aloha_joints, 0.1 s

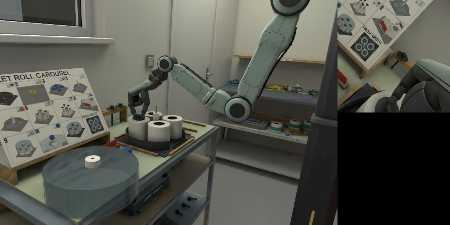R joints -12 11 110 1 -84 -2, 615 133 1012, 0 0 -100, 97 24 0, 7, tips 20 37 148, 22 72 150, 8 54 76, -14 51 67. Torso joints 773. Base. Camera -119 988 1342, 53 -80 -27, -82 -57 5
[-0.202, 0.199, 1.921, 0.020, -1.475, -0.033, 0.06, 0.020, 0.037, 0.148, 0.022, 0.072, 0.150, 0.008, 0.054, 0.076, -0.014, 0.051, 0.067, 0.773, 0.000, 0.000, 0.000]

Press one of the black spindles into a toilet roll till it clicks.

[-0.202, 0.193, 1.906, 0.020, -1.454, -0.034, 0.00, 0.021, 0.052, 0.144, 0.024, 0.056, 0.145, 0.008, 0.054, 0.076, -0.014, 0.051, 0.067, 0.773, 0.000, 0.000, 0.000]
